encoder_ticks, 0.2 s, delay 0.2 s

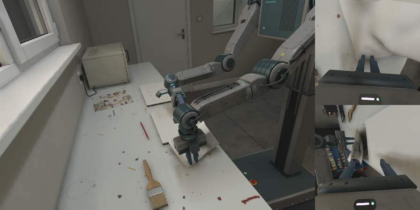R joints 38 -13 49 50 -82 3, 693 90 79, 0 87 -50, 0 -50 -87, 76. L joints 54 8 28 6 -88 -93, 745 344 16, -10 -3 -99, -99 -7 10, 15. Torso joints 915. Camera 949 892 565, -15 -88 -45, -97 22 -11
2484,1899,2611,2613,1117,2081,76,2665,2144,2363,2113,1048,987,15,915

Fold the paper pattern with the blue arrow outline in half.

2488,1900,2603,2614,1120,2079,76,2678,2143,2328,2109,1070,985,15,915
